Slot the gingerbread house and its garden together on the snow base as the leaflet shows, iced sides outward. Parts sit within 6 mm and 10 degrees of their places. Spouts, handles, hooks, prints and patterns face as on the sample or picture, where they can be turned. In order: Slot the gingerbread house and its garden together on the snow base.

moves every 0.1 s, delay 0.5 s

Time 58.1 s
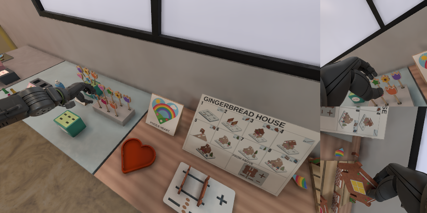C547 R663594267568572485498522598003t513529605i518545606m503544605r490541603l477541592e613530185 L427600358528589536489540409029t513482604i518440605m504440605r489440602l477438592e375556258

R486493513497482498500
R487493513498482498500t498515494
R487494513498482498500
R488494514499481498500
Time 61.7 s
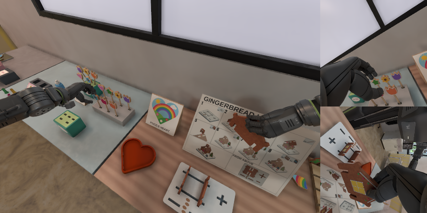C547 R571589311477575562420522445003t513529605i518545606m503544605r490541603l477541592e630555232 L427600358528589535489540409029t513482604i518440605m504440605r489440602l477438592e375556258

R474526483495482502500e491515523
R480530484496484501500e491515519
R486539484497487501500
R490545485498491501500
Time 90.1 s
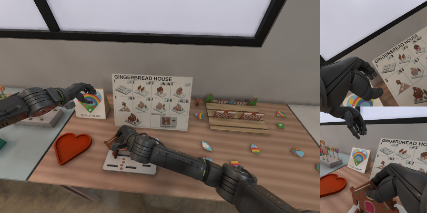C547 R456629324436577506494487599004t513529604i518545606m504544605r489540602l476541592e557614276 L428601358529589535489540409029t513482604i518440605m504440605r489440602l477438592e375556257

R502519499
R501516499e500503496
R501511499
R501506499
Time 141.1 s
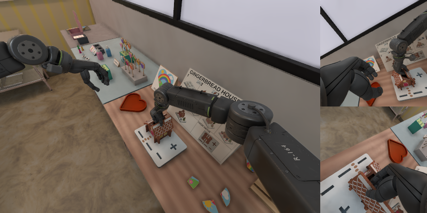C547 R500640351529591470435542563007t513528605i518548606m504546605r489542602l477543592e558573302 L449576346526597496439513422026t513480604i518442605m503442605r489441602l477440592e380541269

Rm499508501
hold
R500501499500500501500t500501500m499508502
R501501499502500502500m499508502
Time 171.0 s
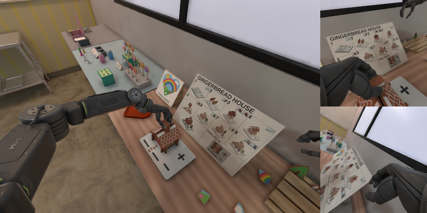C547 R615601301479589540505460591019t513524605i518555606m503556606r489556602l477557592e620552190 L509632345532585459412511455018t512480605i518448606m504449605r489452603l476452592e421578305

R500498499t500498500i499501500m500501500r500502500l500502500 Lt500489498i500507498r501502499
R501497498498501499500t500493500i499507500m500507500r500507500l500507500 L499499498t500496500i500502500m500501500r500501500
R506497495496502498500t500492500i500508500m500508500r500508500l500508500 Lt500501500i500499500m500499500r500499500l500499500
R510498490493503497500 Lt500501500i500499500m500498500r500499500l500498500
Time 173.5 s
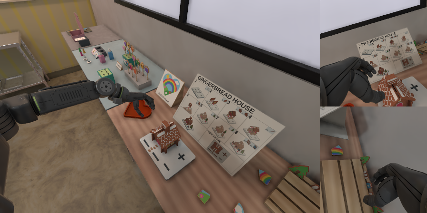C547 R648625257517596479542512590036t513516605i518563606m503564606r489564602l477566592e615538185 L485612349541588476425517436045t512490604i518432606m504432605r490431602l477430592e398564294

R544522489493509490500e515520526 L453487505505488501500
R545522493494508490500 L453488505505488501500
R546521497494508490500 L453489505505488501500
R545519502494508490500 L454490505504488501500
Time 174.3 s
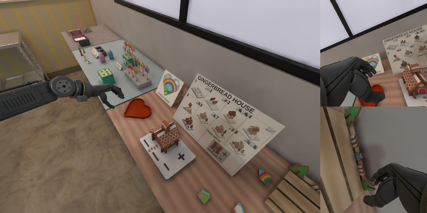C547 R678642245529585456564516575036t513516605i518563606m503564606r489564602l477566592e624550197 L453603354544590500447526419045t512490604i518432606m504432605r490431602l477430592e381558274

R508506502499501498500 L475502502503493501500
L484504501502496501500
L491504500
L496503499
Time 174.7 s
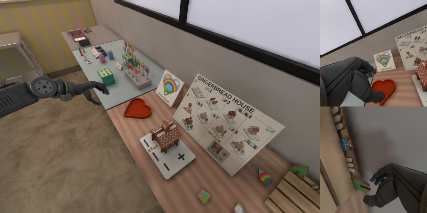C547 R692648246534579448572513568036t513516605i518563606m503564606r489564602l477566592e629555212 L437600356542590511458529414045t512490604i518432606m504432605r490431602l477430592e377557266

hold
L499500499
hold
hold
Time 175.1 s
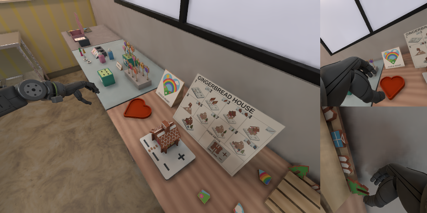C547 R697651247536576446574512566036t513516605i518563606m503564606r489564602l477566592e630558219 L428600358540590518466532412045t512490604i518432606m504432605r490431602l477430592e376556262

hold
hold
R498500499
hold
R498500499
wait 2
R500502499
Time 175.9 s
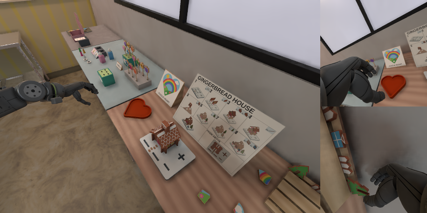C547 R697651247536576446574512566036t513516605i518563606m503564606r489564602l477566592e630558219 L427601358539590518466532412045t512490604i518432606m504432605r490431602l477430592e375557261

R501505498
R502512496500499500500
R504519493
R505524492
R505525491e498517523
R504523492e498519518
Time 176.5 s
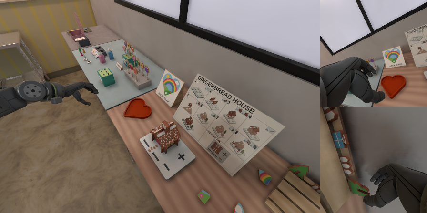C547 R697651247536576446574512566036t513516605i518563606m503564606r489564602l477566592e630558219 L427601358539590518466532412045t512490604i518432606m504432605r490431602l477430592e375557261

R503520492
R502515494
R501509496
hold
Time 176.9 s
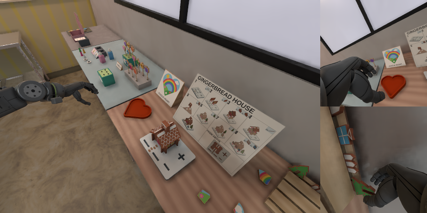C547 R698657245536576446573512567036t513516605i518563606m503564606r489564602l477566592e630560225 L427601358539590518466532412045t512490604i518432606m504432605r490431602l477430592e375557261

hold
hold
R500499499t500505500i500495500m500497500r500497500l500497500
R501500499501500500500t500507500i500493500m500494500r500495500l500495500
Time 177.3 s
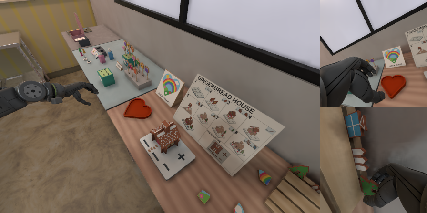C547 R699665243536576446573512567036t513516605i518563606m503564606r489564602l477566592e629566230 L427601358539590518466532412045t512490604i518432606m504432605r490431602l477430592e375557261

Ri500493500r500495500l500494500
Rt500506500i500492500m500494500r500495500l500495500
Rt500505500i500493500m500494500r500495500l500495500
Rt500505500i500492500m500494500r500495500l500495500
Rt500505499i500492499m500494499r500495500l500495500
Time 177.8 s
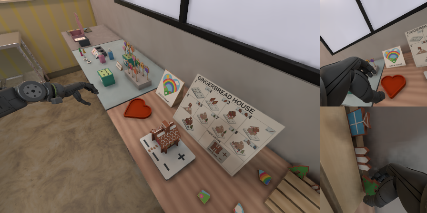C547 R700666242536576446573512567034t513516605i518562606m503563606r489563602l477565592e629567231 L427601358539590518466532412045t512490604i518432606m504432605r490431602l477430592e375557261

Rt500506499i500492499m500494499r500495500l500495500
Rt500505500m500495500r500494500l500495500
Rt500499500i499498499m500496500r500494500l500495500
Rm500495500r500494500l500495500
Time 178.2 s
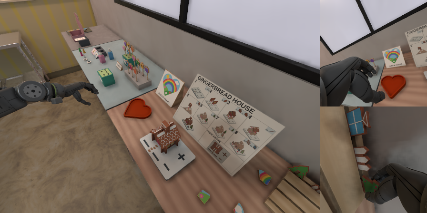C547 R700666242536577447573512567017t513524605i518552606m503555606r489557602l477558592e629568231 L427601358539590518466532412045t512490604i518432606m504432605r490431602l477430592e375557261

Rm500495500r500494500l500495500
Rt500507499i500496499m500501500r500494500l501493500
Rt500513497i500494498m500501499
Rt501517495i500491497m500499498
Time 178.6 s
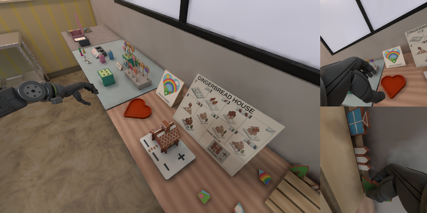C547 R700666242536577447573512567007t513528605i518547606m503548605r489550602l476552592e629568231 L427601358539590518466532412045t512490604i518432606m504432605r490431602l477430592e375557261

Ri499490497r501497498l500499500
R499498499i499489496r501496498l500499500
R499496499
R500492499r501497499
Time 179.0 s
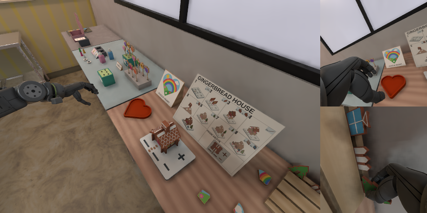C547 R700666242536577447573512567006t513527605i517546606m503544605r489542603l476545592e629568231 L427601358539590518466532412045t512490604i518432606m504432605r490431602l477430592e375557261

R500488499
R499484499
R499482499
R499484499
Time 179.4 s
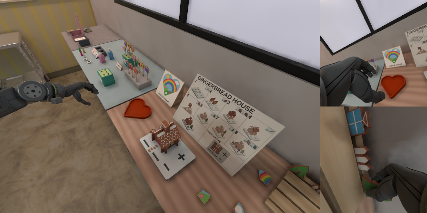C547 R700666242536577447573512567003t513530605i518546606m503545604r489541602l477542592e629568231 L427601358539590518466532412045t512490604i518432606m504432605r490431602l477430592e375557261

R500487499
hold
hold
hold
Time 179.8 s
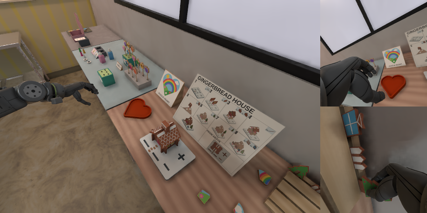C547 R700663242536577447573512567003t513530605i518546606m503544604r490541603l477541592e630565228 L427601358539590518466532412045t512490604i518432606m504432605r490431602l477430592e375557261

R499499499
hold
hold
R498498500
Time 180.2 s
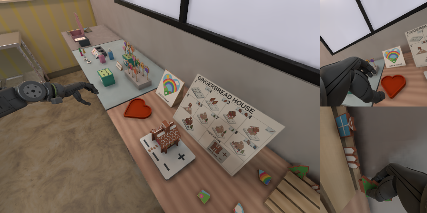C547 R700658242536577447573512567003t513530605i518546606m503544604r490541603l477541592e630561225 L427601358539590518466532412045t512490604i518432606m504432605r490431602l477430592e375557261

R497496501500499501500
R492494503499497503500
R486493505498494505500
R477493509497491507500
R470493512497488509500
R464494515496486511500t500514495m500499500
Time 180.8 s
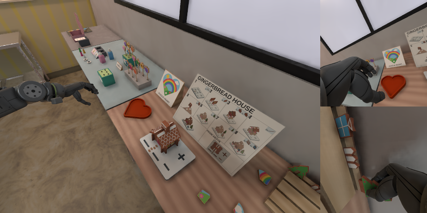C547 R700658243536577447573512567003t513530605i518546606m503544604r490541603l477541592e630561225 L427601358539590518466532412045t512490604i518432606m504432605r490431602l477430592e375557261

R461495516495485513500
R460496517495484513500
R460496517495484512500
R460497517495484511500
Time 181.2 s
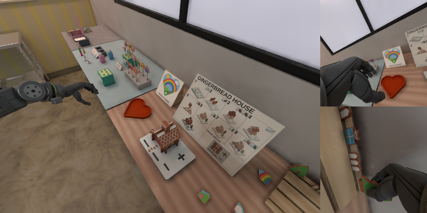C547 R695656245535577448567518572003t513530605i518546606m503544604r490541603l477541592e630558222 L427601358539590518466532412045t512490604i518432606m504432605r490431602l477430592e375557261

R459498517494483511500
R458498518494482511500
R457498518494482510500e500500497
R457498518495482510500
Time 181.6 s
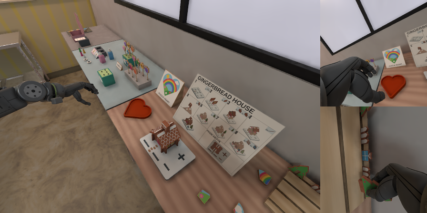C547 R682654251534579449550530581003t513530605i518546606m503545605r490541603l477541592e630553217 L427601358539590518466532412045t512490604i518432606m504432605r490431602l477430592e375557261

R456499518496481509500
R456499518496480509500
R456499518497480508500
R456499518497480508500
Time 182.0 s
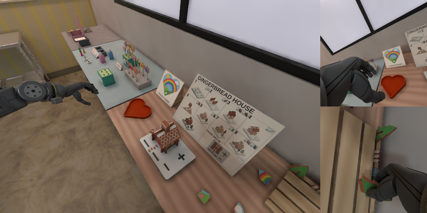C547 R668653257534580451528541587003t513530605i518546606m503545605r490541603l477541592e629551215 L427601358539590518466532412045t512490604i518432606m504432605r490431602l477430592e375557261

R457499518498480508500
R458498518499480507500
R459498516500480507500
R460499516501480506500
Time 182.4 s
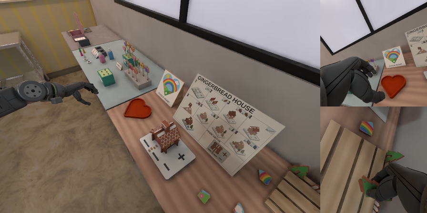C547 R653653264537581455504548588003t513530605i518546606m503545605r490541603l477541592e629551214 L427601358539590518466532412045t512490604i518432606m504432605r490431602l477430592e376557261

R460499515501480506500
R460499516501480506500
R460499516502480506500
R461500516502480506500
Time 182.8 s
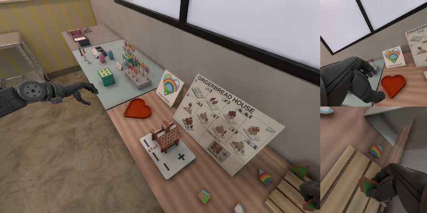C547 R639653271540583462479549585003t513530605i518546606m503545605r490541603l477541592e630551216 L427601358539590518466532412045t512490604i518432606m504432605r490431602l477430592e376557261

R463500515502480506500
R464499514503480506500
R464499514503480506500
R463499514503480506500
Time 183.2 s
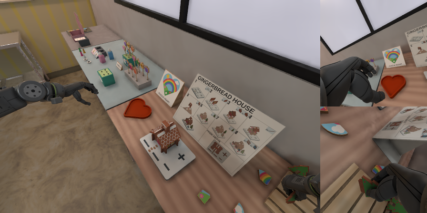C547 R625652277542587473456546577003t513530605i518546606m503545605r490541603l477541592e630553219 L427601358539590518466532412045t512490604i518432606m504432605r490431602l477430592e376557261

R462500515503480506500
R463500515504479505500
R463500515504479505500
R463500514505479505500
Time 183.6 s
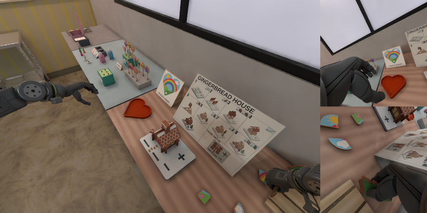C547 R612652283541590485436540565003t513530605i518546606m503545605r490541603l477541592e630555222 L427601358539590518466532412045t512490604i518432606m504432605r490431602l477430592e376557261

R463500514505479505500
R464500514505479505500
R463500515505479504500
R463500515505479504500e495512526
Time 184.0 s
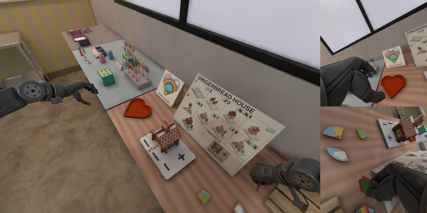C547 R600653289537593498419534548003t513530605i518546606m503545605r490541603l477541592e630559227 L427601358539590518466532412045t512490604i518432606m504432605r490431602l477430592e376557261

R463500515505479504500
R464500515506480504500
R465501514506480504500t499514495r500497498
R465501514507480504500
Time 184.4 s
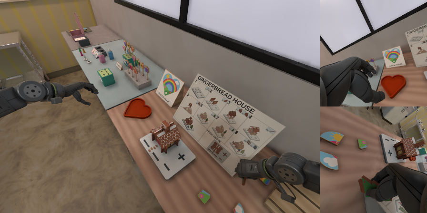C547 R587653294531594512408527528003t513530605i518546606m503545605r490541603l477541592e630563233 L427601358539590518466532412045t512490604i518432606m504432605r490431602l477430592e376557261

R465501514507480503500
R465501515507480503500
R465501515507480504500
R466501514508480504500
